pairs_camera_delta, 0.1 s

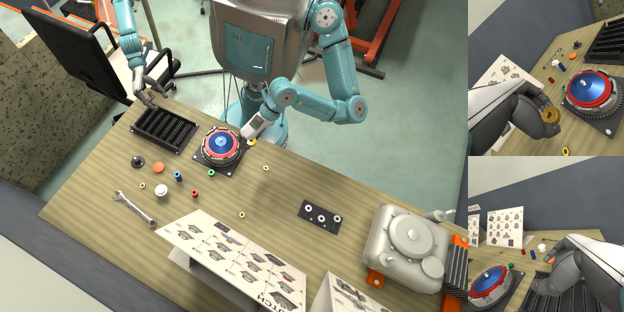R -274 -201 996, 70 60 38, -47 79 -39, 28, tips 15 17 124, 15 76 125, 6 43 74. L 55 -48 937, 1 44 90, 75 -59 28, 30, tips 15 -17 124, 23 -63 125, 6 -62 125. Base. Camera 977, -1 -44 -90

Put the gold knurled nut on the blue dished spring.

R: position x=+0 y=+0 z=+0 rotation rx=+0.0 ry=+0.0 rz=+0.0 thumb thumb_x=+0 thumb_y=+0 thumb_z=+0 index index_x=+0 index_y=-1 index_z=+0 middle middle_x=+0 middle_y=+0 middle_z=+0 | L: position x=-43 y=-12 z=+20 rotation rx=+0.0 ry=+0.2 rz=+2.1 grip=-15 thumb thumb_x=+1 thumb_y=-17 thumb_z=-3 index index_x=-1 index_y=+8 index_z=-2 middle middle_x=+0 middle_y=+7 middle_z=-3 | base forward=+0 left=+0 turn_left=+0.0
